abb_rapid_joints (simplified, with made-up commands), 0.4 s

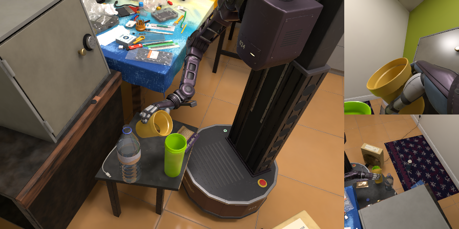R joints 9 33 -59 100 99 36 -38, 448 -15 252, 61 59 -54, 74 -16 65, 79, tips 13 -9 104, 17 84 105, 3 80 106, -11 80 102, -23 90 84. Torso joints 571. Camera 698 609 1041, -31 -60 -73, -92 39 6
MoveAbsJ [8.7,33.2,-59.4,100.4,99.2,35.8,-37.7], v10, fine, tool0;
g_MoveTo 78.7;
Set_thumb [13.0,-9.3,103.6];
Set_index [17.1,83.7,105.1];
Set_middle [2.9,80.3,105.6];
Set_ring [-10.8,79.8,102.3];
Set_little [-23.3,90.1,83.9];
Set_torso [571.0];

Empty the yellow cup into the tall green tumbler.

MoveAbsJ [9.3,32.1,-61.4,98.5,90.8,37.7,-41.5], v30, fine, tool0;
g_MoveTo 63.5;
Set_thumb [11.9,-0.3,105.6];
Set_index [17.1,80.7,106.1];
Set_middle [3.5,69.7,105.0];
Set_ring [-10.5,78.6,102.4];
